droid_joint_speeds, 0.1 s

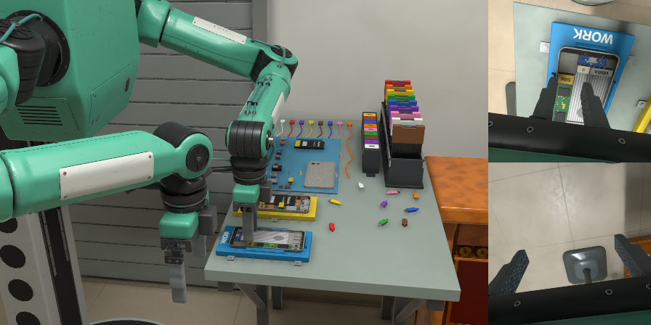R joints 63 79 -79 132 -104 82 -127, 395 -361 148, 0 0 -100, 0 100 0, 110. L joints 68 10 -96 101 67 -84 92, 438 -68 49, -1 0 -100, 2 100 0, 30. Torso joints 692. Base. Camera 626 -1063 666, -18 89 -41, 98 18 -3

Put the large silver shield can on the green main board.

[-0.01, 0.00, -0.01, -0.01, -0.01, -0.01, 0.00, 0.00, 0.24, 0.50, -0.21, 0.41, 0.14, 0.20, -1.14, 0.73, 0.006, 0.000, 0.000, 0.00]
